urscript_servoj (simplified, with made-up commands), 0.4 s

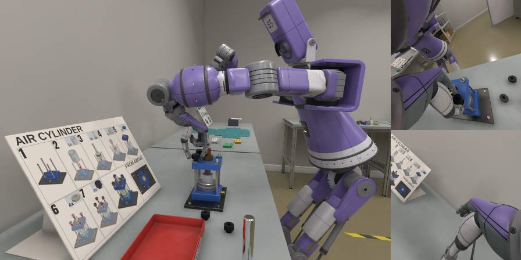R joints 124 37 -70 114 -110 101 -108, 496 -81 338, 0 0 -100, 100 0 0, 96, tips 15 -12 123, 21 106 124, 4 106 125, -13 107 122. L joints 119 35 -106 44 121 -115 -150, 520 312 160, 0 -1 -100, 94 33 -1, 16, tips 15 -25 124, 15 -69 126, 6 -44 74, -10 -40 66. Torso joints 435. Base. Camera 505 1025 350, 2 -99 -16, -100 -2 0
right: servoj([2.1662, 0.6421, -1.2259, 1.9944, -1.9185, 1.7552, -1.8911])
right: rq_move(0)
right: set_thumb([0.015, -0.012, 0.123])
right: set_index([0.021, 0.106, 0.124])
right: set_middle([0.004, 0.106, 0.125])
right: set_ring([-0.013, 0.107, 0.122])
left: servoj([2.0718, 0.6031, -1.8479, 0.7629, 2.1042, -2.0087, -2.6172])
left: rq_move(212)
left: set_thumb([0.015, -0.025, 0.124])
left: set_index([0.015, -0.069, 0.126])
left: set_middle([0.006, -0.044, 0.074])
left: set_ring([-0.010, -0.040, 0.066])
set_torso([0.435])
set_base([0.000, 0.000, 0.0000])

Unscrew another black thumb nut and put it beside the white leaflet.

right: servoj([2.1672, 0.6422, -1.2248, 1.9943, -1.9174, 1.7557, -1.8913])
left: servoj([2.0878, 0.5817, -1.8880, 0.7578, 2.0906, -2.0184, -2.6811])
left: set_index([0.015, -0.068, 0.126])
left: set_ring([-0.010, -0.040, 0.065])
